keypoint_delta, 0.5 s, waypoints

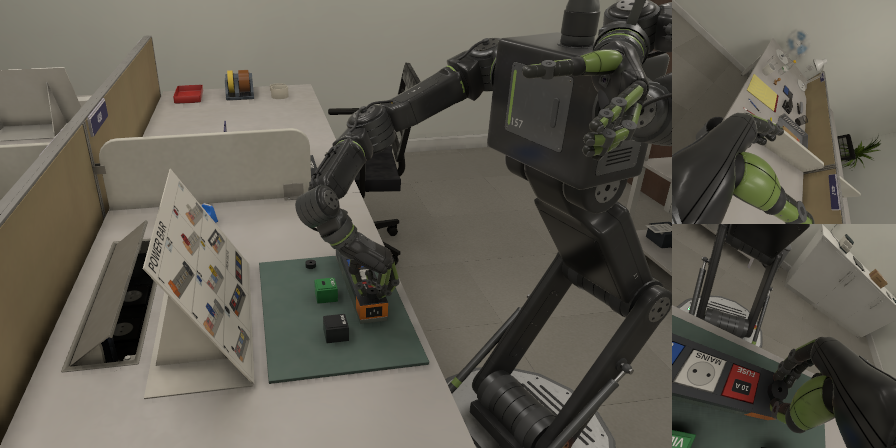R 64 657 982, 0 100 1, 100 0 -4, 19, tips 14 30 123, 24 64 125, 7 63 124, -10 40 62, -21 39 56. L 255 178 648, -92 14 -37, -39 -34 86, 96, tips 15 12 123, 21 -106 124, 4 -106 125, -13 -107 122, -28 -104 102. Base. Camera 734, -1 46 89, 100 1 0

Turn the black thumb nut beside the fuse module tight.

R500502501525499518473499481t502511497i499493498m499497500r500501495l500501496 L500500502500499499500499499 B500500500
